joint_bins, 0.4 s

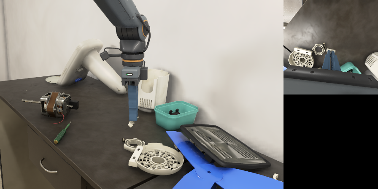R joints 23 49 74 -6 56 74, 722 -304 74, -1 -9 -100, 100 -6 0, 4. Torso joints 562. Camera -81 -346 413, 95 3 -31, 5 -100 8

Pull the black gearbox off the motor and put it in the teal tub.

113 126 143 52 113 192 0 128
